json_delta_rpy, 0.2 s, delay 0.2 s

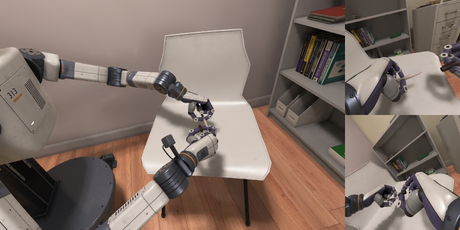R 641 -115 596, 21 96 -21, 97 -18 14, 0, tips 18 35 106, 19 54 108, 6 45 63, -10 43 56, -22 42 51. L 686 -26 542, 12 -46 -88, -99 3 -15, 0, tips 18 -35 106, 19 -53 108, 7 -45 63, -10 -41 56, -22 -42 51. Camera 499 -555 1029, 9 78 -62, 97 -21 -12

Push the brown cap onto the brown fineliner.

{"right": {"position": {"x": -0.3, "y": 0.0, "z": -0.3}, "rotation": {"roll": 0.2, "pitch": 0.3, "yaw": -0.4}}, "left": {"position": {"x": -7.8, "y": -1.1, "z": 7.8}, "rotation": {"roll": -0.8, "pitch": -1.1, "yaw": -0.3}, "thumb": {"thumb_x": 0.1, "thumb_y": 2.8, "thumb_z": 0.9}, "index": {"index_x": 0.0, "index_y": -1.5, "index_z": 1.4}}}
